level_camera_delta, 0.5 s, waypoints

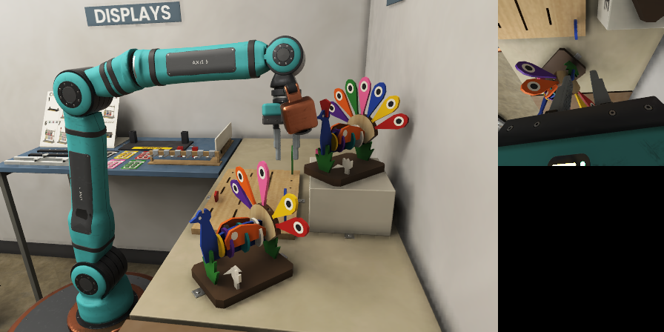R 80 267 789, -1 98 -20, 100 2 3, 30. Camera 1351, -1 35 94, 100 4 0

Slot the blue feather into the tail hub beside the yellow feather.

R501609542494522499500
